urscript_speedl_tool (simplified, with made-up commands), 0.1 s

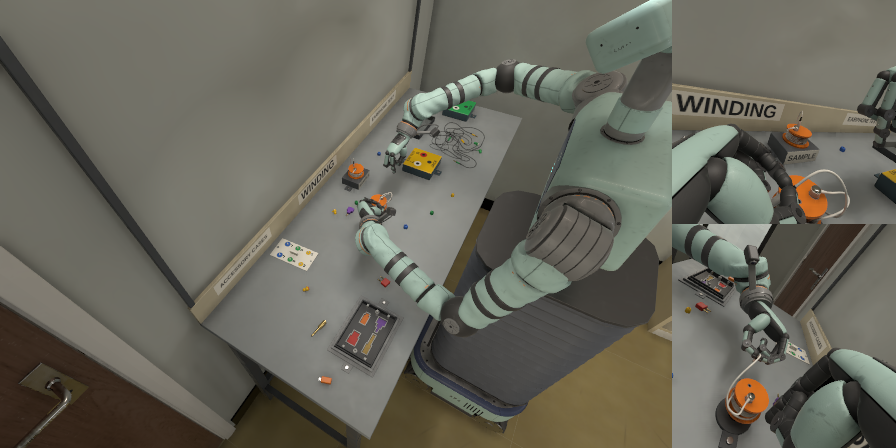R 160 777 860, -3 97 -24, -78 -18 -60, 0, tips 18 37 68, 15 39 104, 5 37 63. L 104 824 759, 58 44 69, 75 3 -66, 0, tips 15 -32 90, 16 -44 91, 6 -37 57. Base. Camera 906, -3 77 64, 100 3 0

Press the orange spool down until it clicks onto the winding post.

right: speedl(in_tool([0.000, 0.000, 0.000, 0.00, 0.00, 0.00]), a=5)
right: rq_move(255)
right: set_thumb([0.000, 0.000, 0.000])
right: set_index([0.000, 0.000, 0.000])
right: set_middle([0.000, 0.000, 0.000])
left: speedl(in_tool([0.040, -0.013, 0.049, -0.05, 0.69, -0.25]), a=5)
left: rq_move(255)
left: set_thumb([0.000, 0.000, 0.000])
left: set_index([0.000, 0.000, 0.000])
left: set_middle([0.000, 0.000, 0.000])
set_base([0.000, 0.000, 0.00])
